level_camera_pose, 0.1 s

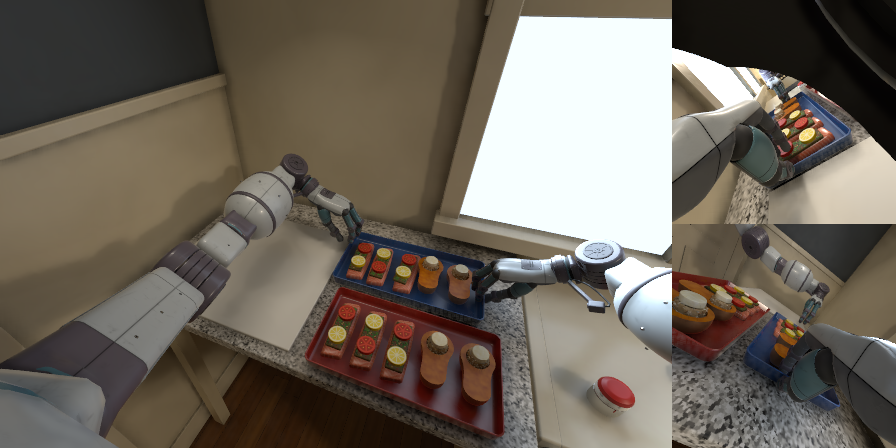R 394 629 516, -31 94 13, -87 -34 36, 0, tips 22 55 151, 30 71 155, 6 72 153. L 28 583 710, 31 94 -13, -87 33 36, 18, tips 22 -39 153, 30 -77 154, 6 -77 155. Base. Head 22 37. Camera 1555, 0 60 80, 100 0 0
R599657379469594513413466536000t500500500i500500500m500500500 L507646427531594487413533536018t500500500i500500500m500500500 B500500500 E500500

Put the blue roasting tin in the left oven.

R604657377t504525488i499478491m500492496 L513649426531594487413533536018t500500499
